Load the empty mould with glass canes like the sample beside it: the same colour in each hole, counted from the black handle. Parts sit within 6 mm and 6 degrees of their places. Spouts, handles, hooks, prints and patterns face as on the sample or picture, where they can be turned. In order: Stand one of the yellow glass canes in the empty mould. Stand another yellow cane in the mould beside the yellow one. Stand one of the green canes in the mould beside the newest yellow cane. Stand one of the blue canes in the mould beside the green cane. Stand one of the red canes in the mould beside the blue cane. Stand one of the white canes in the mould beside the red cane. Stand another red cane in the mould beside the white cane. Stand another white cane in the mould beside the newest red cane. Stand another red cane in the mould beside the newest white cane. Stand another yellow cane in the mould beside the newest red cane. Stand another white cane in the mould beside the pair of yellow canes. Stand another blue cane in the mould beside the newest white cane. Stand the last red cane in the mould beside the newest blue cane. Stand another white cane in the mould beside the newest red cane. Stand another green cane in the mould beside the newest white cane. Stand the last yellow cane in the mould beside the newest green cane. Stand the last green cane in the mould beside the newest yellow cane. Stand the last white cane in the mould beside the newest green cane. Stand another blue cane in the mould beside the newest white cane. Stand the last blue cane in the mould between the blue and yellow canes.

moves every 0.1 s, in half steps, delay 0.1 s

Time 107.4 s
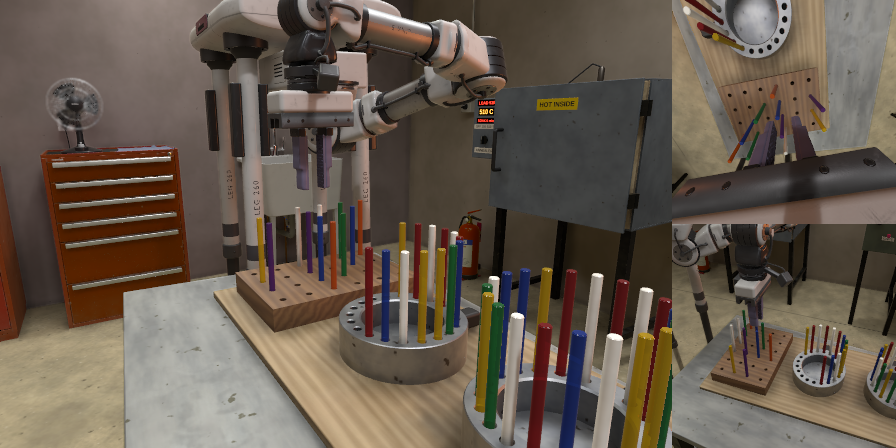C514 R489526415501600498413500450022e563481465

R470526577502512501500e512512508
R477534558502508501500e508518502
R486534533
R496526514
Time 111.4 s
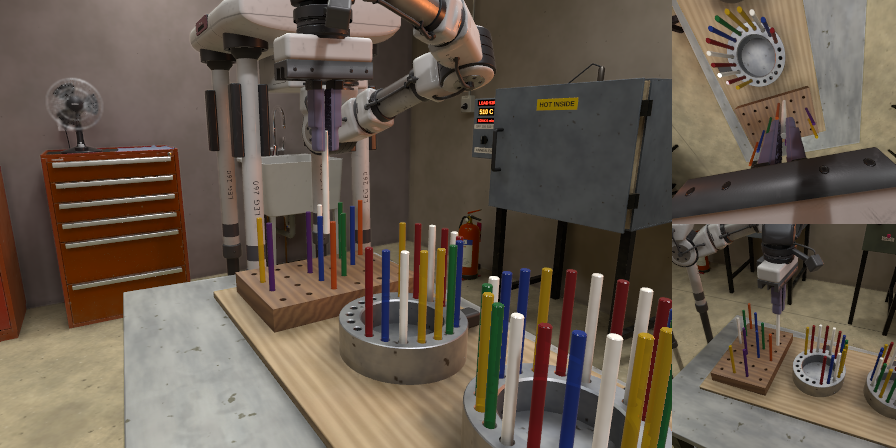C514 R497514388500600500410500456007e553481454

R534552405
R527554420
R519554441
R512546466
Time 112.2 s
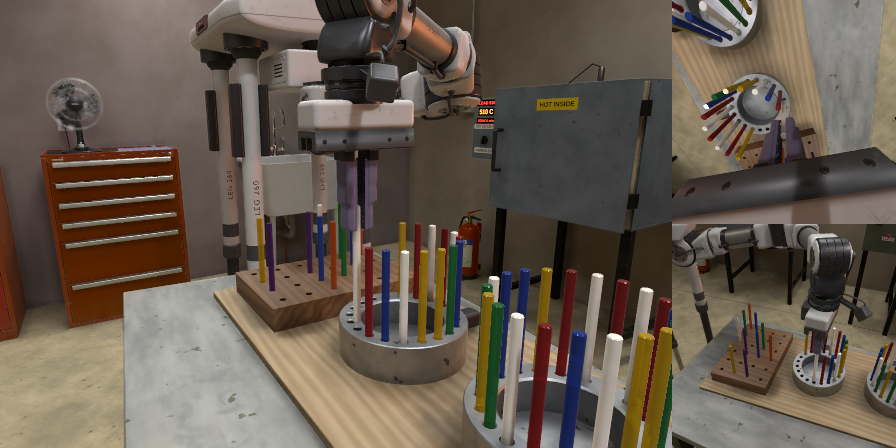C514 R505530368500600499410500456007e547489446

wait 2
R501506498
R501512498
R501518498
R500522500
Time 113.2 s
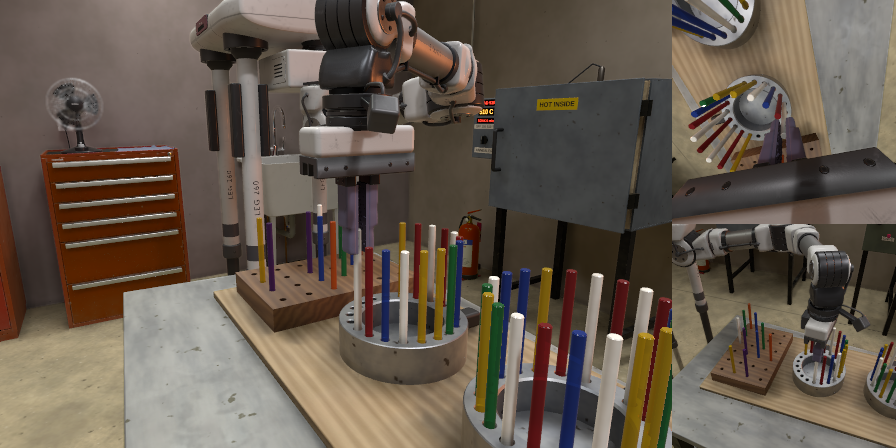C514 R505538367500600499410500456007e548493446

R500514500
hold
hold
R500502500500500500515
hold
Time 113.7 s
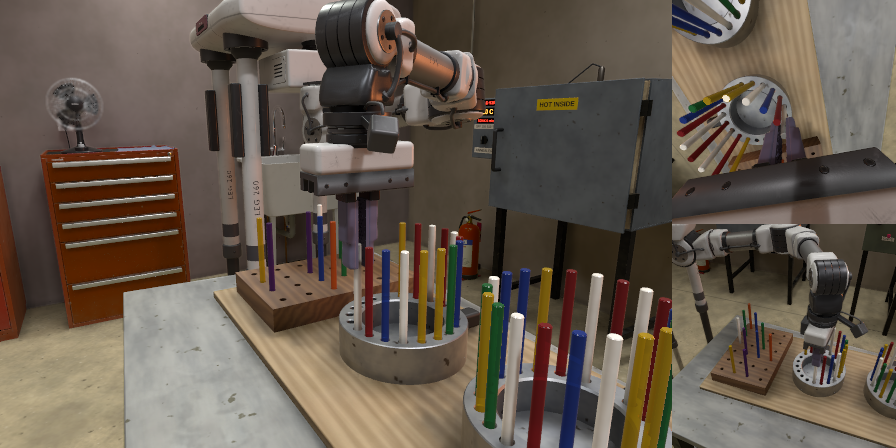C514 R505540367500600499410500456007e548493446

hold
hold
hold
hold
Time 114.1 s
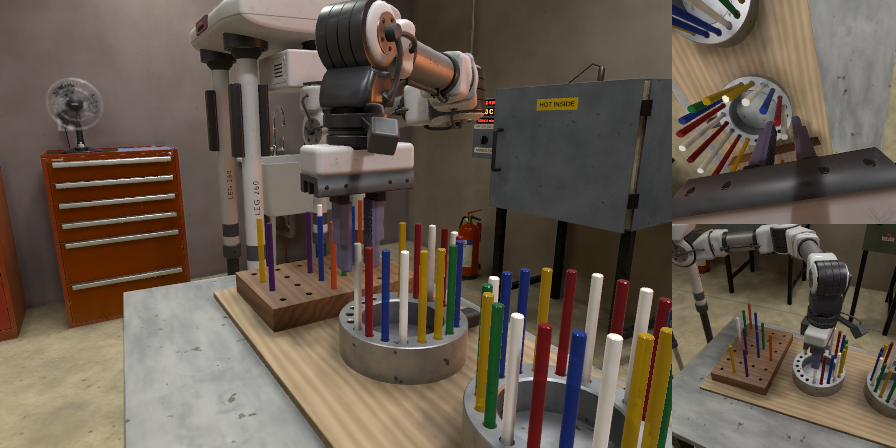C514 R505541367500600499410500456022e548494446

R498492499
R500478500
R499454502
R500428504
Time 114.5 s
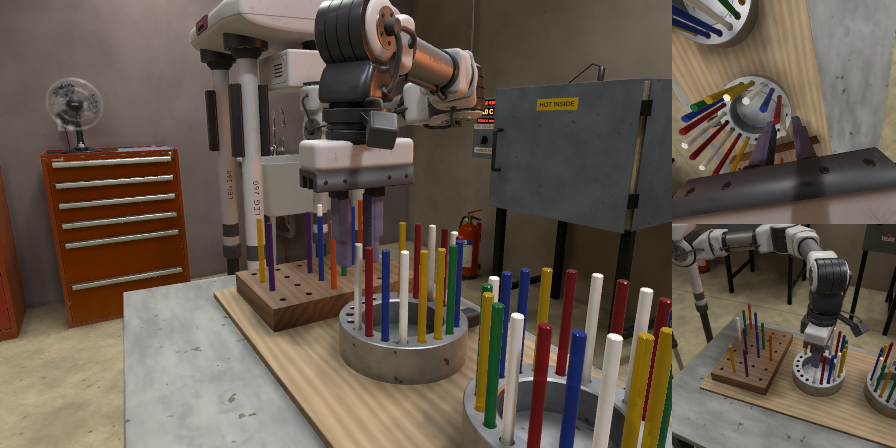C514 R505537367500600499410500456022e548491446

R499428526500504500500e506472512
R497452563500508500500
R495482590500512500500
R493500603502516501500
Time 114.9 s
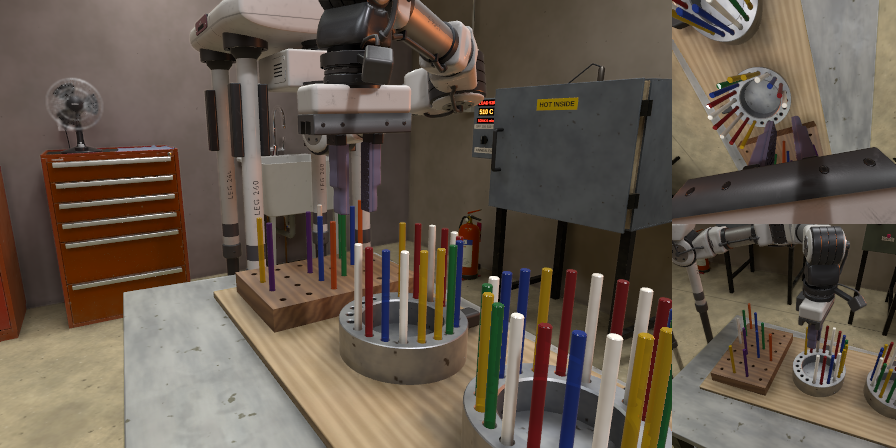C514 R504525376501600499408500460022e554487452

R492510605502520501500
R492512605502522501500
R494512606500522500500e543482563
R492512605502520501500e540476565
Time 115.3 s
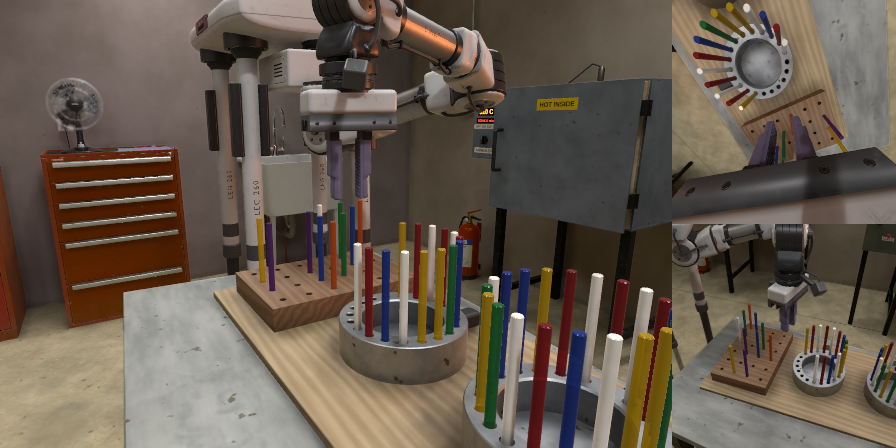C514 R503527398500600498403500474022e565486465

R493518594502518501500e532494553
R494528573502514501500
R497534547502510501500
R498530523
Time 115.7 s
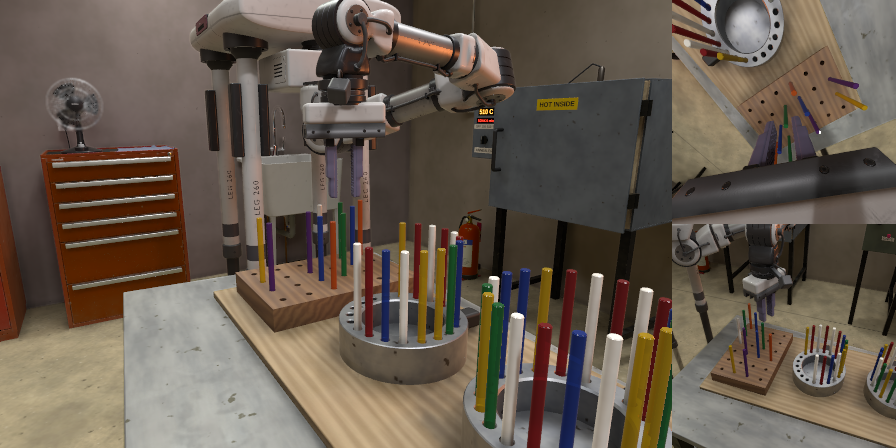C514 R502531416501600498401500486022e571486474

R498520508
R499510502
hold
hold
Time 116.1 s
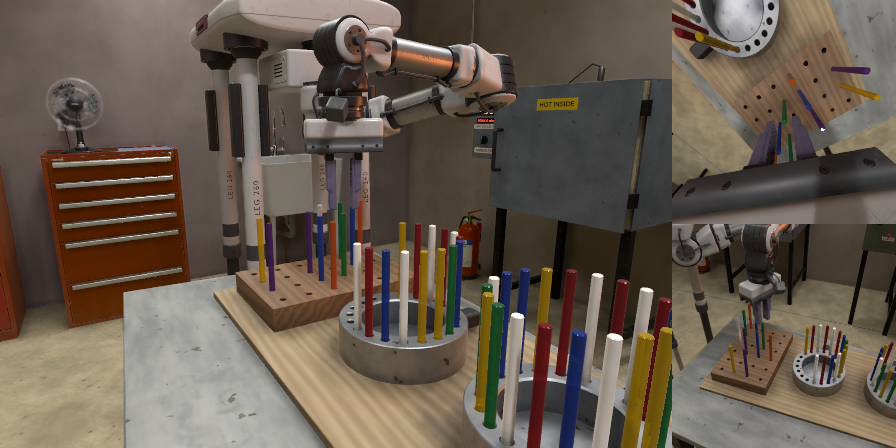C514 R501535418500600499401500487022e571488474

hold
hold
R498516499
R498532499
R500538500
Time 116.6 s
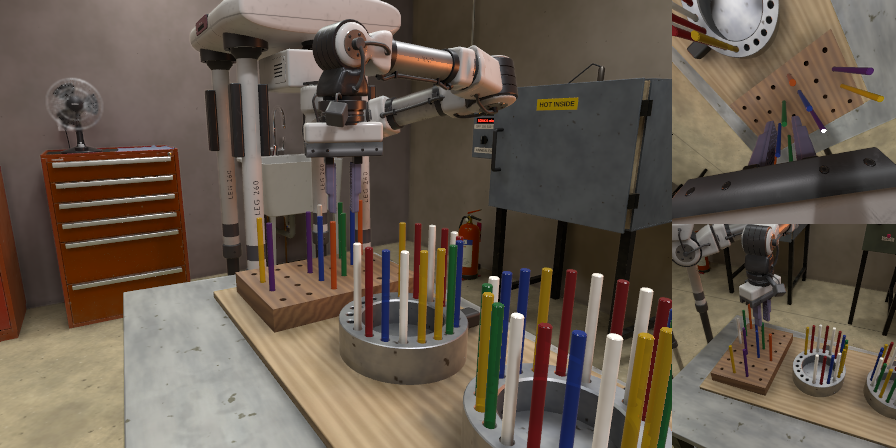C514 R501538418500600499401500487022e572489474

R500532500
R500520500
hold
hold
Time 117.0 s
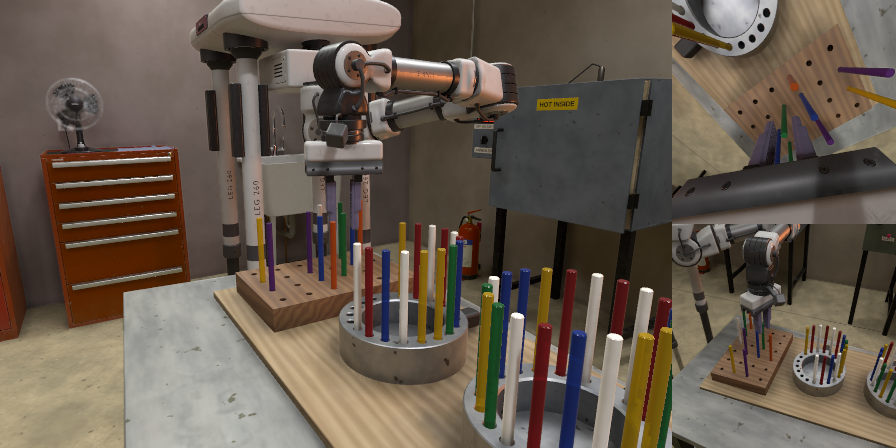C514 R501543418500600499401500487022e572491473

R500500500500500500478
hold
hold
hold
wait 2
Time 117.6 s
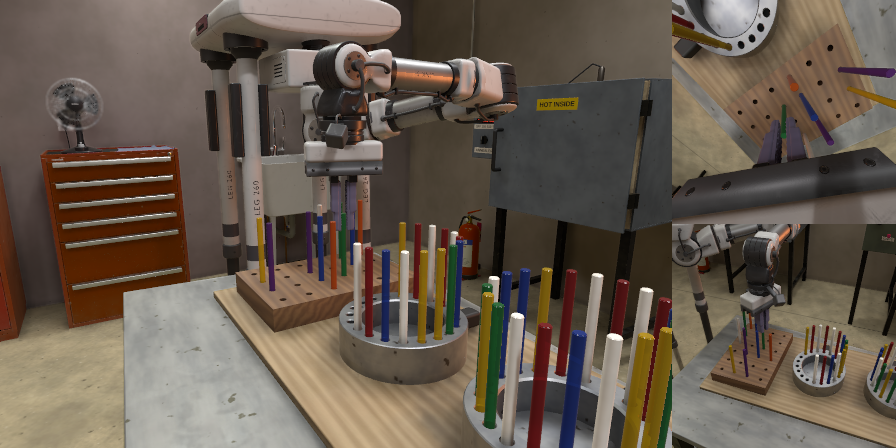C514 R501543418500600499401500487007e572491473

R500498500
R500484500
R500466500
R500440500
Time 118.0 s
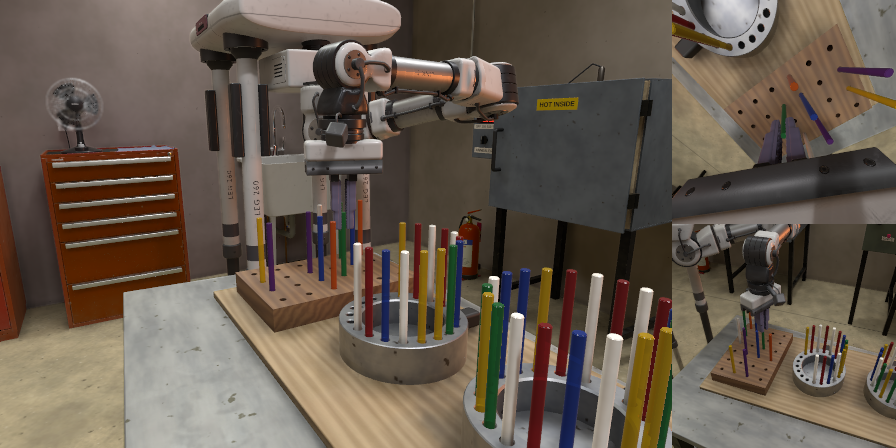C514 R501541418500600499401500487007e572489474

R500418500
R501404498
R501400494e484458497
R501404478e476462484
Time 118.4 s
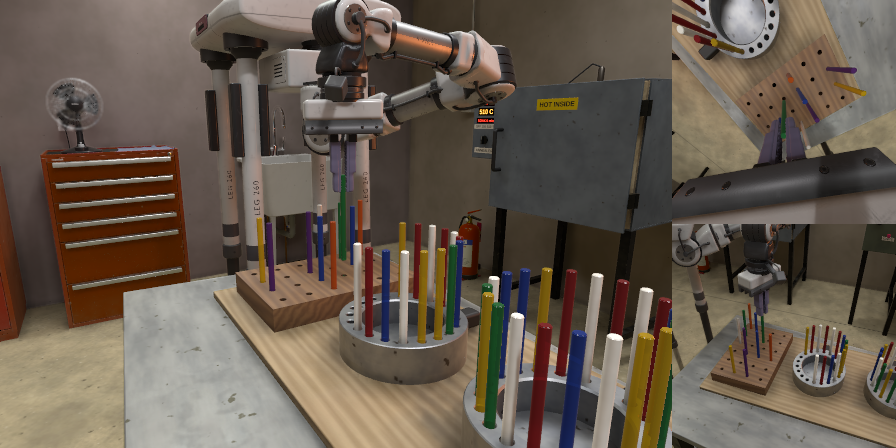C514 R501523417500600499401500487007e569480474

R502414459
R503440433
R504468411
R505498401
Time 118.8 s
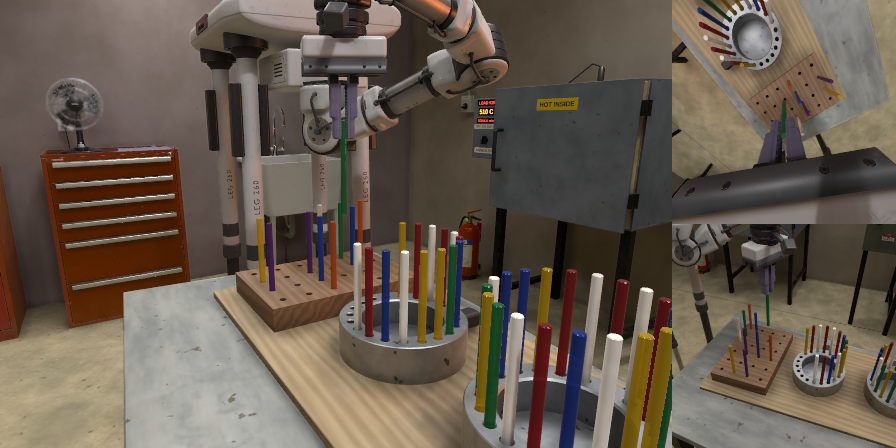C514 R502507407500600499401500487007e561474466

R504518398
R503532400
R504542402
R503558413
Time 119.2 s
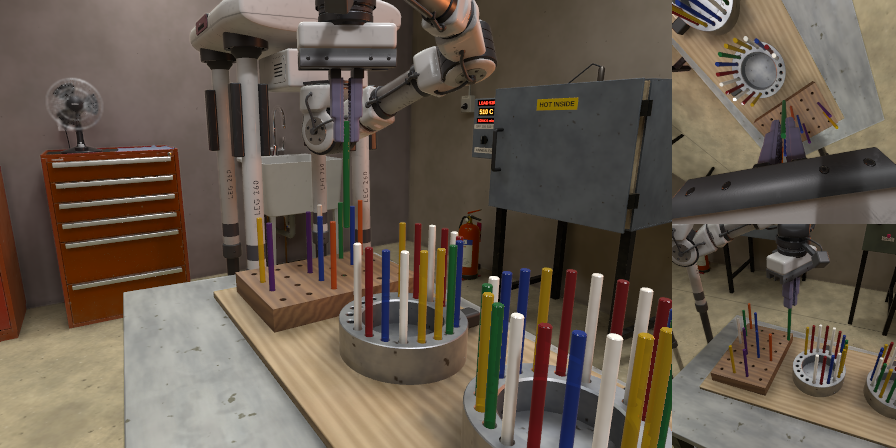C514 R502510385500600500401500487007e552477454

R503570428
R503572453
R502568477
R502552492
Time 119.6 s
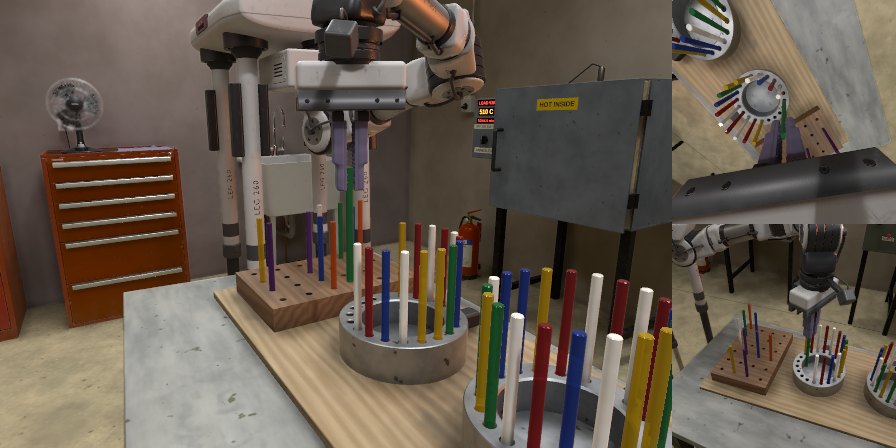C514 R503524372500600500401500487007e548485448

R501534498500500500500
R499518502
hold
R500500500
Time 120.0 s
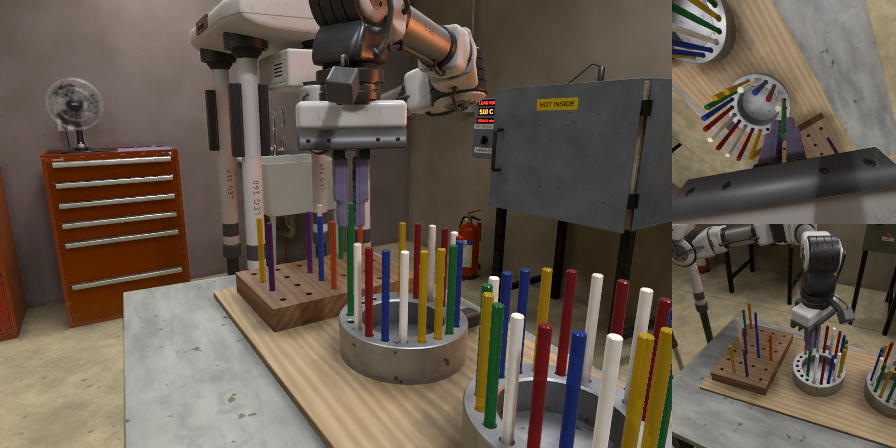C514 R503530372500600500401500487007e549487448

hold
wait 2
R500504500
R501510498
R501516498
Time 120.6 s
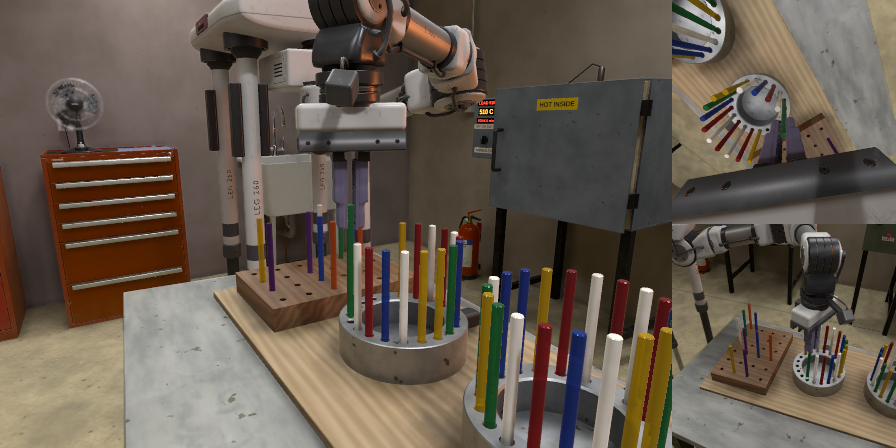C514 R503531372500600500401500487007e549487448

R500520500
R500528500
R500534500
R500534500
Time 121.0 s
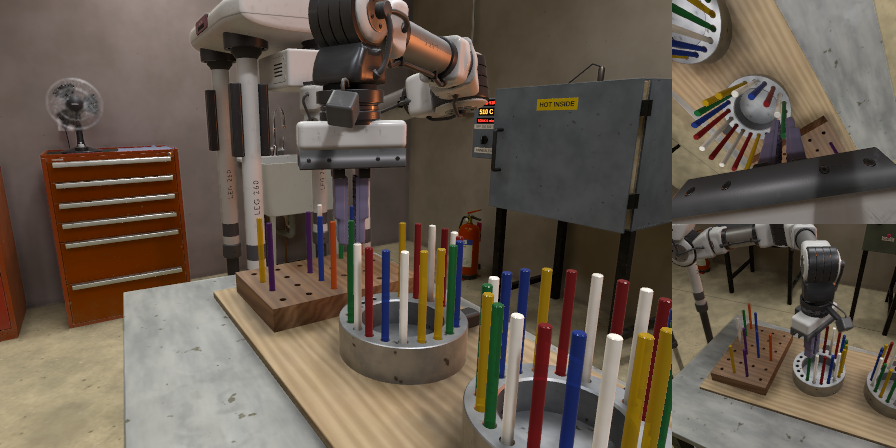C514 R503537372500600500401500487007e550490448

R500526500
R500512500
hold
hold
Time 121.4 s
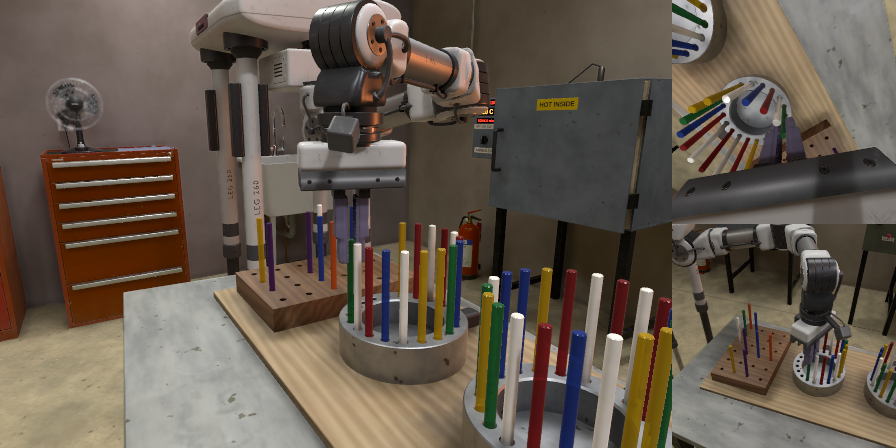C514 R503540372500600500401500487007e551492448

R500500500500500500515
hold
hold
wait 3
R500492500
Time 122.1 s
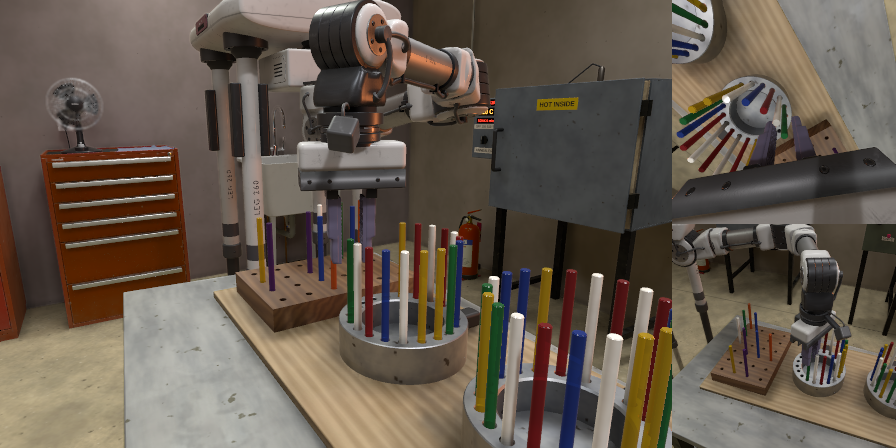C514 R503540372500600500401500487022e551492448

R500478500
R499452502
R499426502
R484424519500502500500e492468503
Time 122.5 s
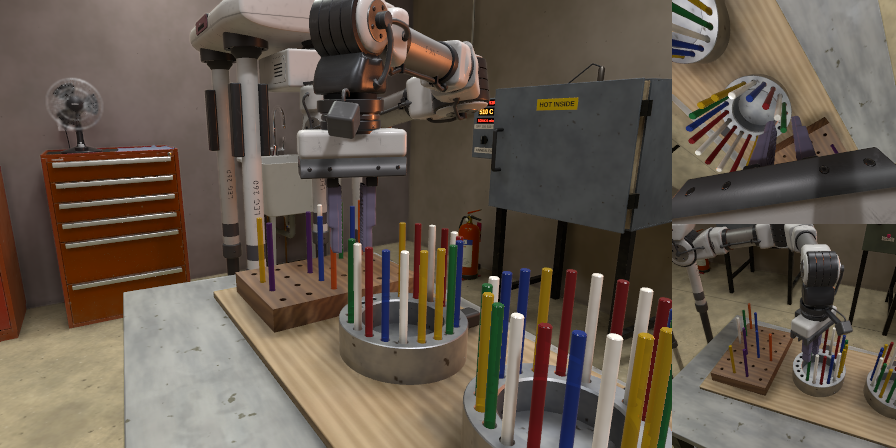C514 R503533372500600499401500487022e549487448

R460448547500506500500
R443480570500512500500
R436500580500518500500
R432510583500520500500
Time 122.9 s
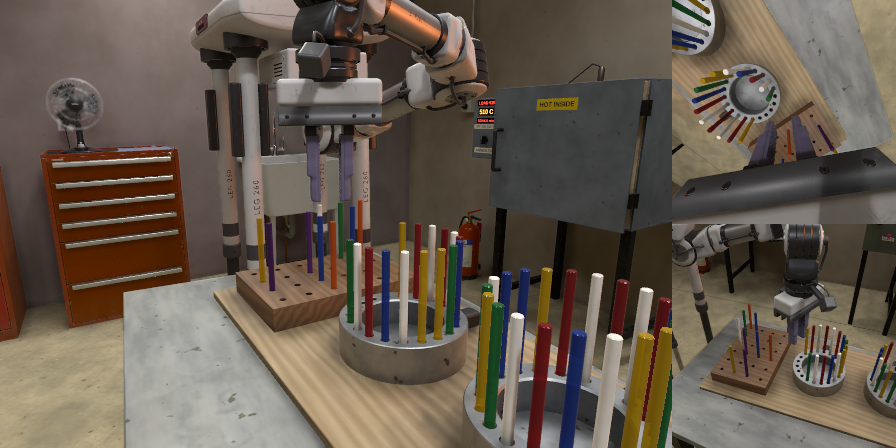C514 R494524383500600499400500493022e551483451

R432514583500520500500
R433516581502520501500
R433516581502522501500
R439520573502520501500e494510490
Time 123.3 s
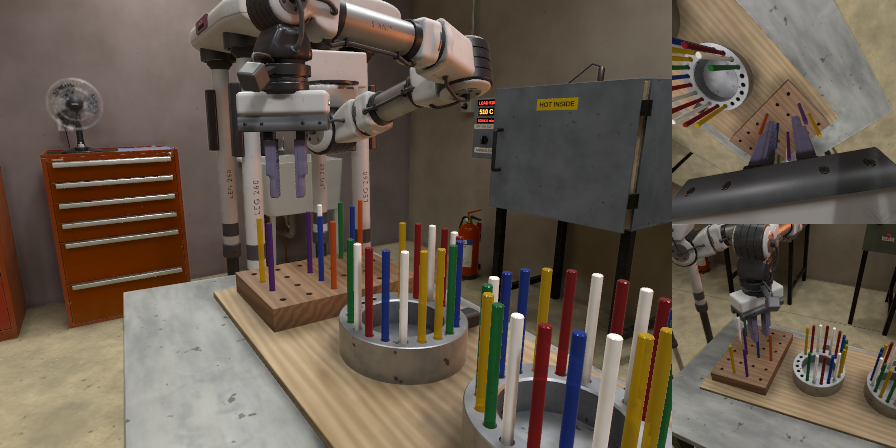C514 R479527400500600499400500508022e552483452

R452528559502514501500
R469532538502508501500
R484530519
R495522506
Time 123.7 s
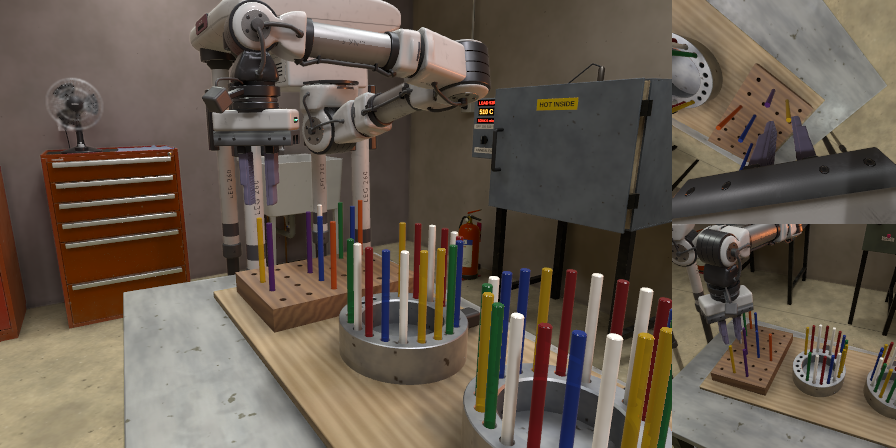C514 R470533411500600499402500518022e551485450

hold
hold
hold
hold
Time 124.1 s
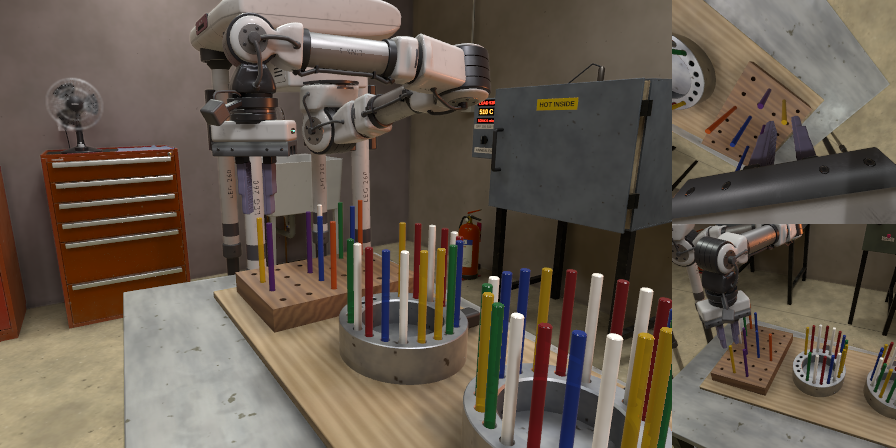C514 R470535412500600499402500518022e551486450

hold
R498516499
R498532499
R500538500
R502534501
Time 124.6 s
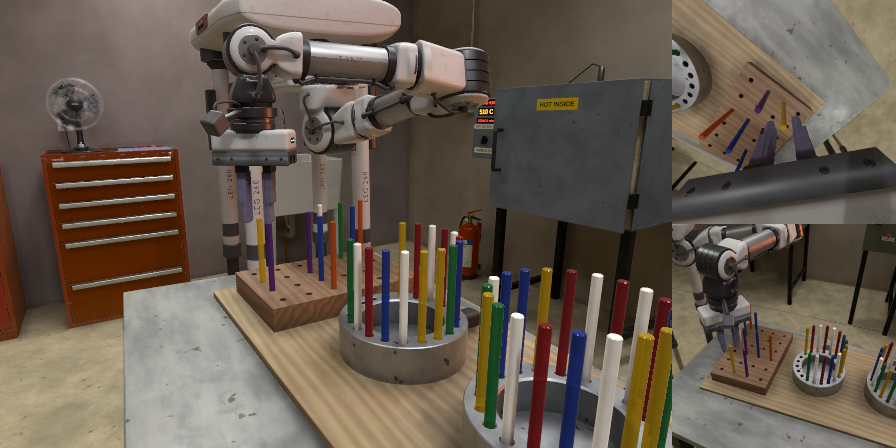C514 R470540411500600499402500518022e552488449

R500520500
hold
R500500500
R500500500498500499478
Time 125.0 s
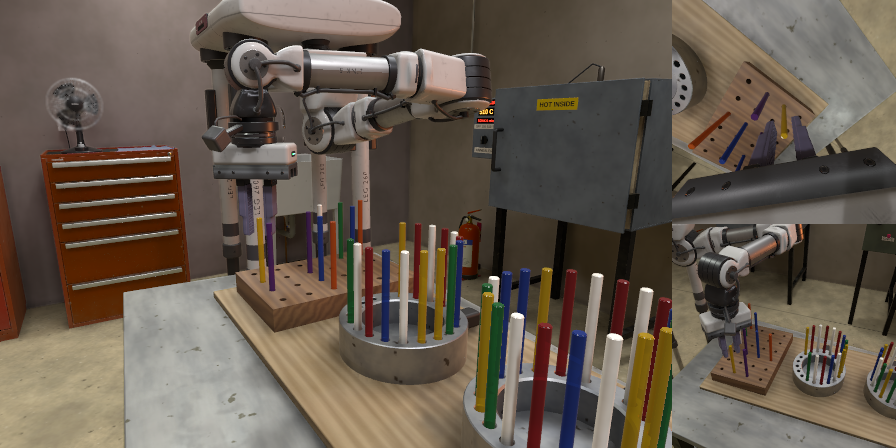C514 R470543412500600500402500518022e552490449

hold
R500500500500500500500
hold
hold
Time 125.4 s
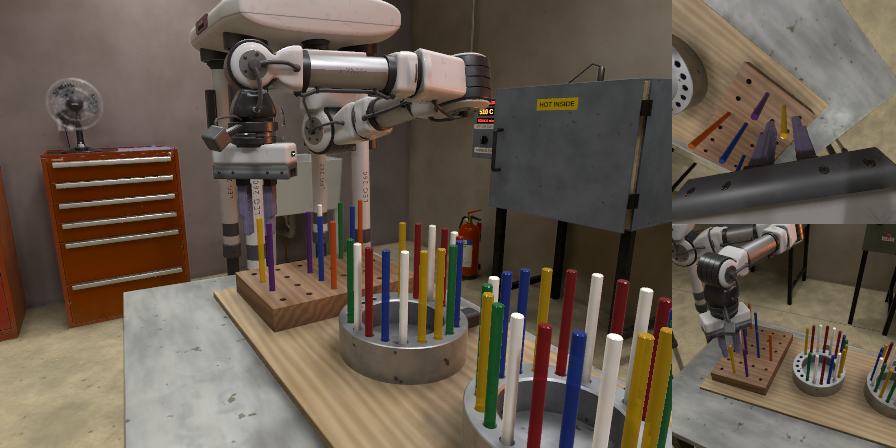C514 R470543412500600499402500518010e552489449

hold
R500496500
R500484500
R500466500
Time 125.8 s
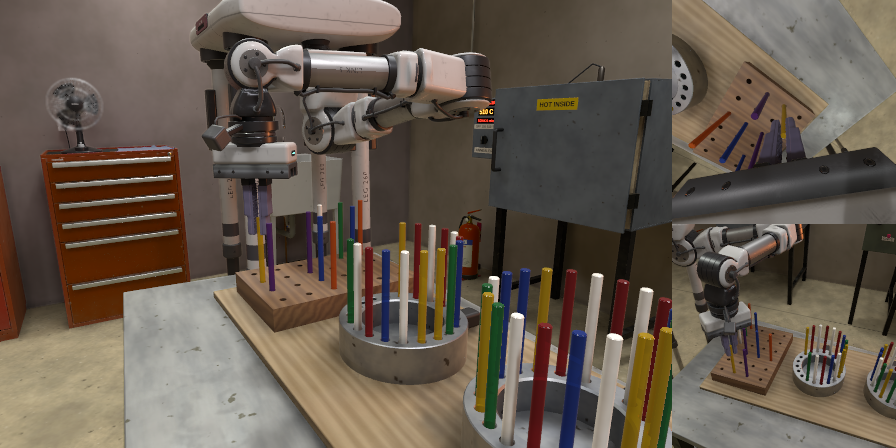C514 R470542412500600499402500518007e552489449

R500440500
R500416500
R500402500
R503398499e486460507
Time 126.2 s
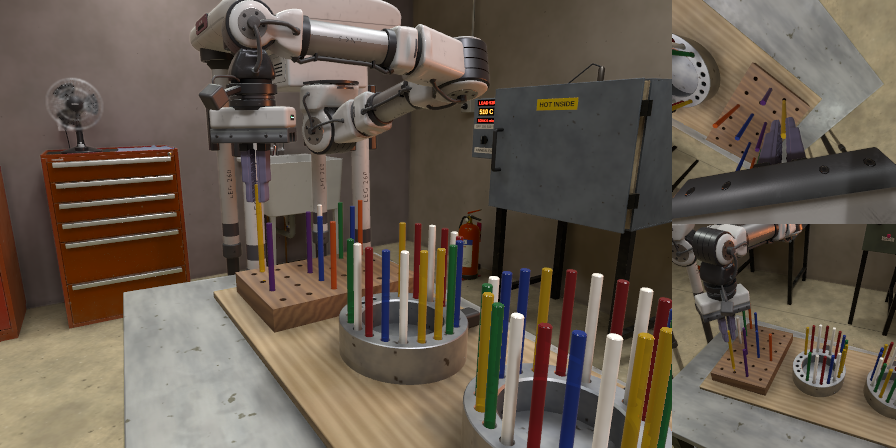C514 R470525412500600499402500518007e550481451

R510400489
R523408475
R544438454
R561476436
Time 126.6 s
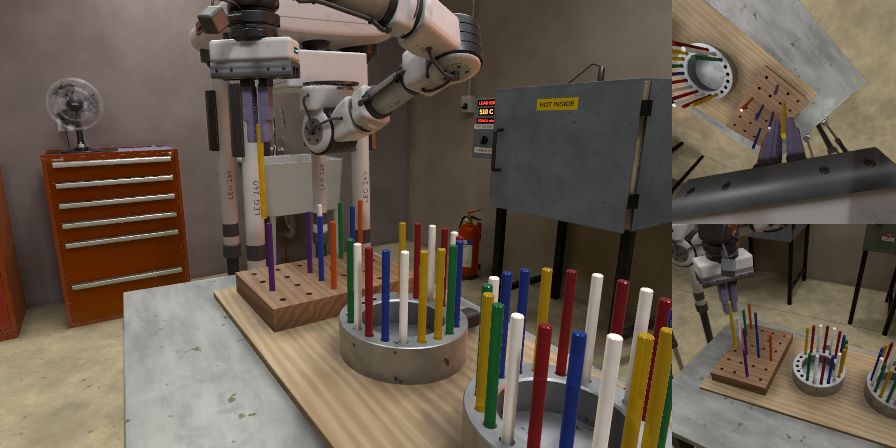C514 R475506406500600499402500518007e548474453

R568510426
R568532426
R566544430
R566548431
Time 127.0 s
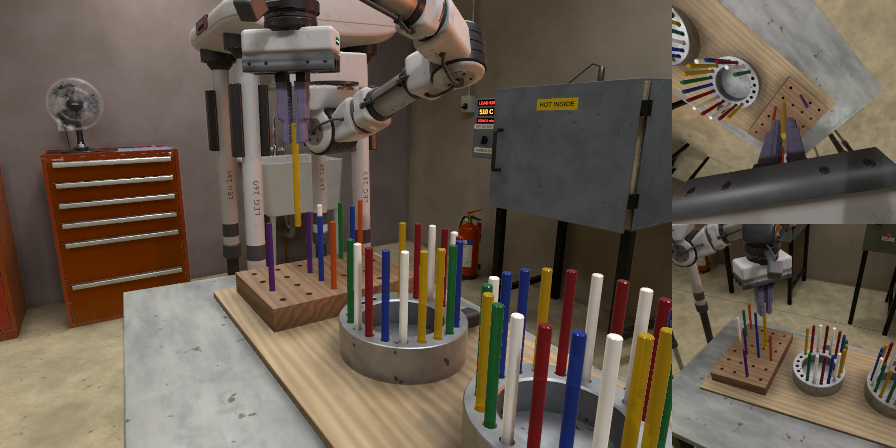C514 R490511391500600500402500518007e550479452

R563552432
R557556436
R541558455
R524558474
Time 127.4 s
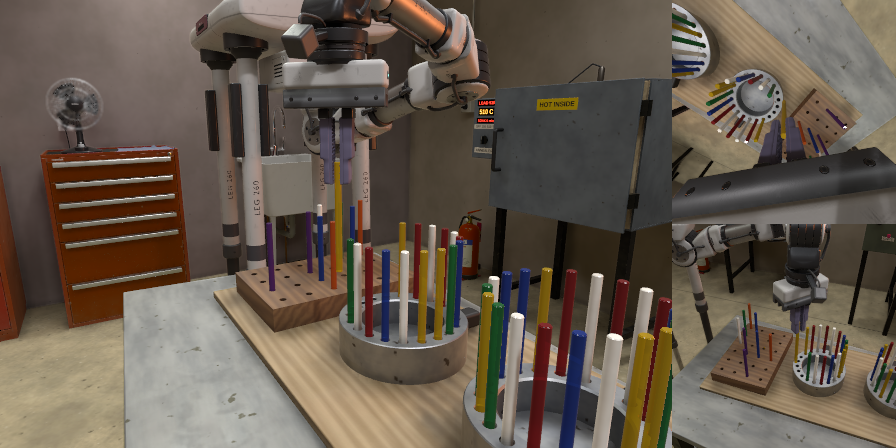C514 R501523378500600500402500518007e551486450

R510548489
R502532496
R500516500
hold
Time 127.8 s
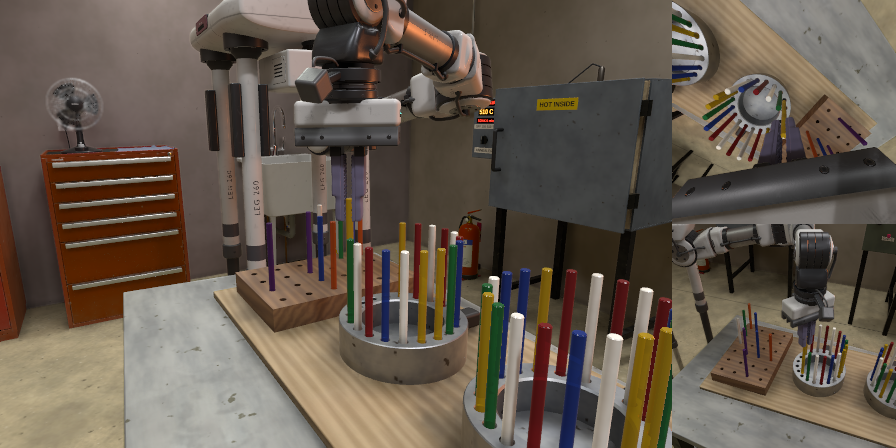C514 R503530377501600499402501518007e553489450

hold
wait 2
R497504501
R497510501
R498516499
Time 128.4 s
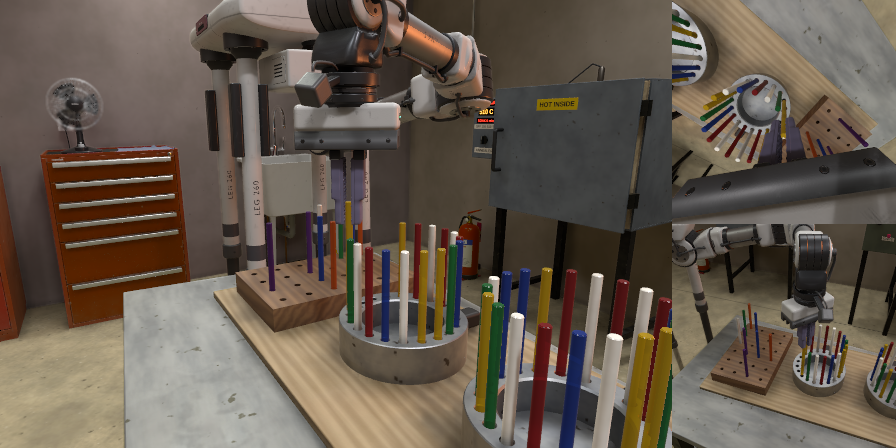C514 R502531377500600499402501518007e553490450

R501520498
R500528500
R500534500
R500532500e505524498
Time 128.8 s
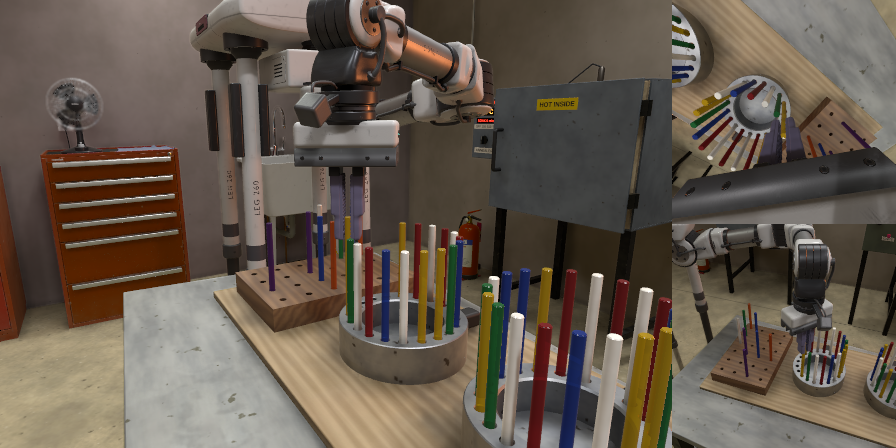C514 R502537377501600499402501518007e553492450

R500526500
R500514500
hold
hold
